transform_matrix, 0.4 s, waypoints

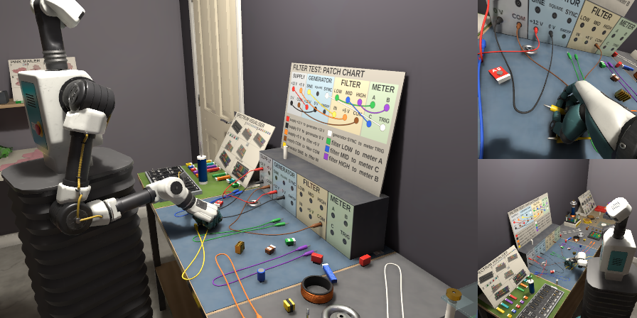R 322 -274 -5, 23 21 -95, 67 -74 0, 0, tips 18 35 105, 20 56 107, 6 44 66, -10 40 59, -21 39 53. Base. Camera -386 -1209 637, 64 70 -32, 73 -69 -3
matrix: 0.701 0.675 0.231 0.322 0.643 -0.738 0.206 -0.274 0.310 0.004 -0.951 -0.005; gripper: 0.000; thumb: 0.018 0.035 0.105; index: 0.020 0.056 0.107; middle: 0.006 0.044 0.066; ring: -0.010 0.040 0.059; little: -0.021 0.039 0.053
base: 0.000 0.000 0.000

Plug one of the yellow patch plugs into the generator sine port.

matrix: 0.723 0.649 0.238 0.329 0.614 -0.761 0.208 -0.275 0.316 -0.004 -0.949 0.023; thumb: 0.019 0.043 0.101; index: 0.020 0.048 0.103; middle: 0.006 0.045 0.063; ring: -0.011 0.041 0.057; little: -0.021 0.041 0.051
